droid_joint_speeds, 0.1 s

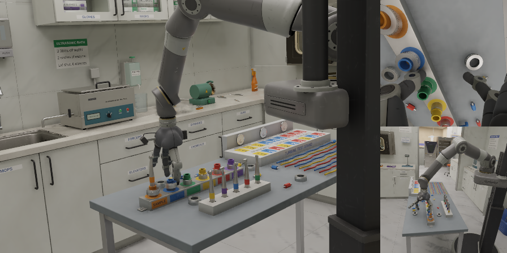R joints -50 66 -26 86 30 43 -9, 570 318 883, 0 0 -100, 100 4 0, 77, tips 0 -49 176, 30 125 157, 0 52 178, -30 123 159. Torso joints 941. Base. Camera -857 692 1338, 94 -30 -19, -31 -95 -6

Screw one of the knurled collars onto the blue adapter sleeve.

[-0.13, -0.10, 0.05, 0.25, 0.09, -0.17, 0.07, 0.46, 0.000, -0.016, -0.001, 0.000, 0.000, 0.000, 0.000, 0.000, 0.000, 0.000, 0.000, 0.000, 0.000, 0.000, 0.000, 0.00]
